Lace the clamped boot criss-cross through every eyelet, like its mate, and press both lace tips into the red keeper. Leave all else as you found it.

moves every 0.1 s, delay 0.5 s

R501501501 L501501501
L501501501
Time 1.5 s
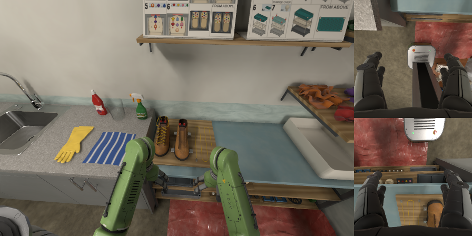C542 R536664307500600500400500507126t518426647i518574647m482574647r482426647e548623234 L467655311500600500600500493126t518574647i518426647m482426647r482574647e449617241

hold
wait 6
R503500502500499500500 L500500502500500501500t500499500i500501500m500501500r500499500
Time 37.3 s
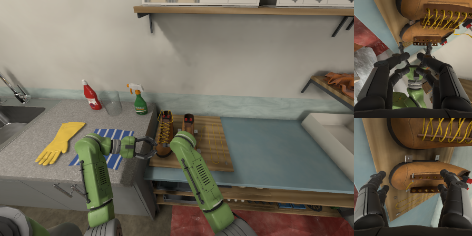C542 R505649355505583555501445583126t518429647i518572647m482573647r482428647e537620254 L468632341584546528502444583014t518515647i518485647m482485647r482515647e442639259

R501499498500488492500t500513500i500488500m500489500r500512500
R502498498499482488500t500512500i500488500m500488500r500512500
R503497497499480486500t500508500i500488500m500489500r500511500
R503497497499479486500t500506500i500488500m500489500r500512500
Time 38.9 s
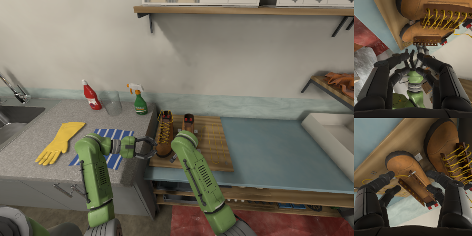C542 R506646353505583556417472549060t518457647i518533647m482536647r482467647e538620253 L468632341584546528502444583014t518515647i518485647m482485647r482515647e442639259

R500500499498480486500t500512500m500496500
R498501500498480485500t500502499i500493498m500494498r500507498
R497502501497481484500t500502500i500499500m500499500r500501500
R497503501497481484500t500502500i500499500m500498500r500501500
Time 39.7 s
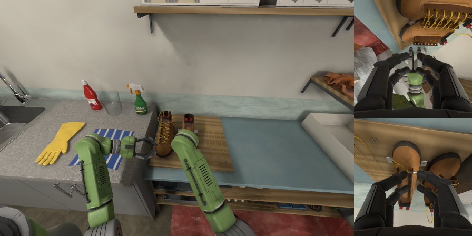C542 R506645352506584554401514490017t518481646i518513646m482514646r482486646e537621255 L468632341584546528502444583014t518515647i518485647m482485647r482515647e442639259

R496504501497481484500
R496504501497481485500
R496504501497481485500
R497504501497481484500
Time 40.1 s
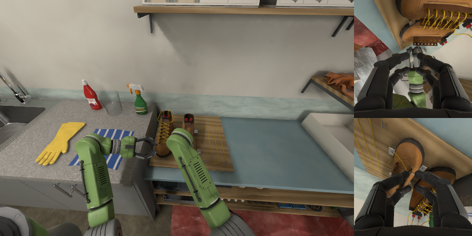C542 R504647353510584553414534461011t518485646i518512646m482512646r482488646e534620257 L468632341584546528502444583014t518515647i518485647m482485647r482515647e442639259

R496503501497481484500
R496503501497481485500
R496504501497480485500
R497506502497482486500
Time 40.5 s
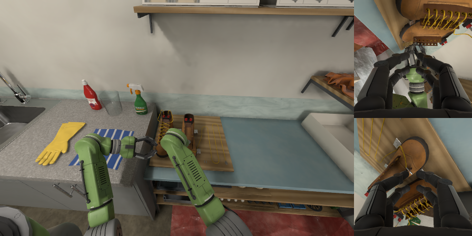C542 R502648354515584552439549438014t518485646i518515646m482515647r482485646e532620259 L468632341584546528502444583014t518515647i518485647m482485647r482515647e442639259

R498509503497484487500
R500510505498488491500
R502513507500494496500
R504512508
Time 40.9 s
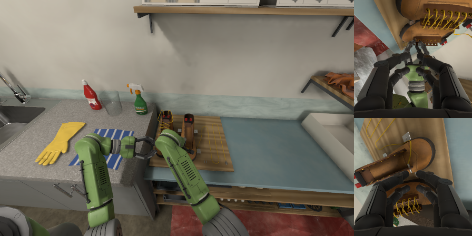C542 R500650355520583553477556421014t518485646i518515646m482515647r482485646e530621261 L468632341584546528502444583014t518515647i518485647m482485647r482515647e442639259

R505510506500500500500
R504506503
R503503500
hold
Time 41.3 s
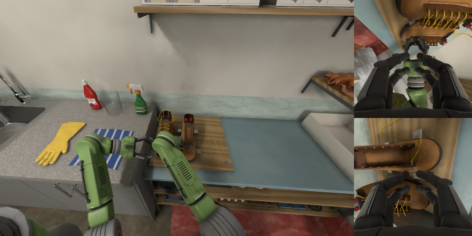C542 R499654357522582554498555417014t518485646i518515646m482515647r482485646e529622262 L468632341584546528502444583014t518515647i518485647m482485647r482515647e442639259

hold
R501500499
hold
hold
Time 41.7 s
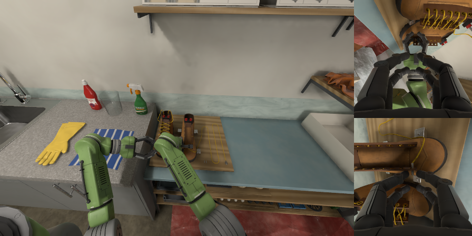C542 R501657360522582553499555417014t518485646i518515646m482515647r482485646e529623263 L468632341584546528502444583014t518515647i518485647m482485647r482515647e442639259

hold
Rt500504500i500496500m500495500r500504500
hold
Rt500504500i500496500m500495500r500505500
Rt500504500i500496500m500495500r500505500
Rt500504500i500496500m500495500r500505500
Rt500505500i500495500m500495500r500505500
Rt500501499i500498499m500498499r500501499
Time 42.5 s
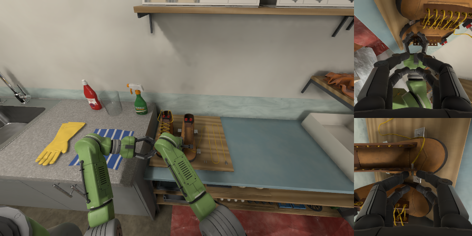C542 R501657360522581554499555417010t518487646i518513646m482513647r482487646e529623263 L468632341584546528502444583014t518515647i518485647m482485647r482515647e442639259

Rt500504498i500493497m500494497r500506497
Rt500507496i500489495m500491495r500509495
Rt500507497i500490496
R499500499500500501500t500507497i500490496m500491496r500509496
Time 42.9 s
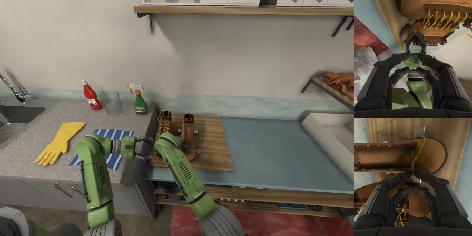C542 R501657360522581554499555417003t518491647i518510647m482507647r482492647e529623263 L468632341584546528502444583014t518515647i518485647m482485647r482515647e442639259

R497499499500498503500
R495498499501497504500
R494498499501497505500
R495499498500497505500
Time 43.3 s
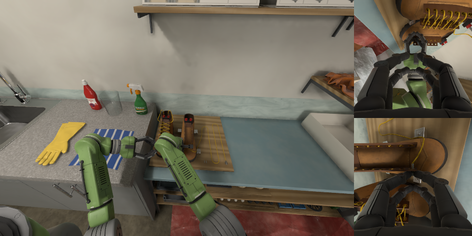C542 R501657360522581554499555417001t518491646i518508646m482506646r482494646e529623263 L468632341584546528502444583014t518515647i518485647m482485647r482515647e442639259

R497499498500497505500
R498497497500498506500
R498494495498498507500
R499489494497498510500
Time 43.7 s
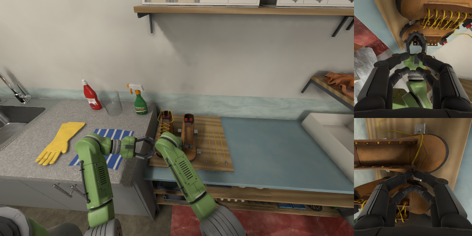C542 R499657360517582555499556417001t518492646i518508646m482505646r482494646e530623262 L468632341584546528502444583014t518515647i518485647m482485647r482515647e442639259

R501486492495498515500
R503485491494499518500
R504484491494499518500
R504484492494499518500
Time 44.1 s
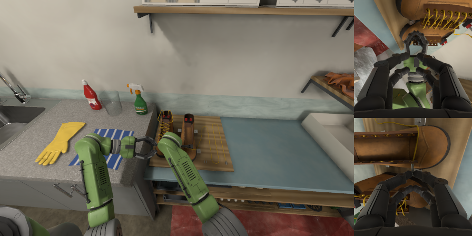C542 R496656359509583555497555417001t518492646i518508646m482505646r482494646e531623261 L468632341584546528502444583014t518515647i518485647m482485647r482515647e442639259

R504483493494498518500
R505483495493498518500 L503495502498500498500
R506481497493498519500 L506486506493501494500
R508479500493499519500 L508478510490501492500
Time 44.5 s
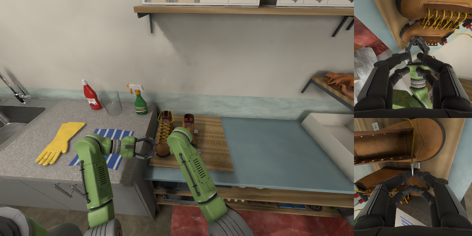C542 R496650356489586549487548413001t518492646i518508646m482505646r482494646e536621259 L468632341584546528502444583014t518515647i518485647m482485647r482515647e442639259

R509477502494499518500 L510473513488501490500
R510476503494498518500 L511471513487501489500
R510476504494498518500 L510471513486501489500
R510476504494498518500 L510472513486501489500
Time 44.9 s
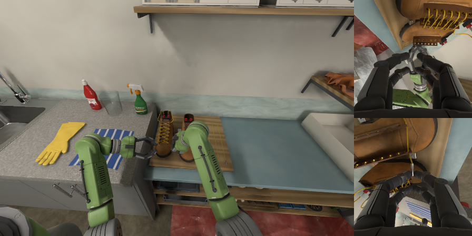C542 R497641354462583540477533408001t518492646i518508646m482505646r482494646e541619260 L469629342586544526501448585014t518515647i518485647m482485647r482515647e441637262

R510476503494499519500 L511472513487501489500
R510477503494499519500 L511471512487501489500
R510477503494498518500 L510471512487501488500
R509477503494498518500 L511472512487500488500
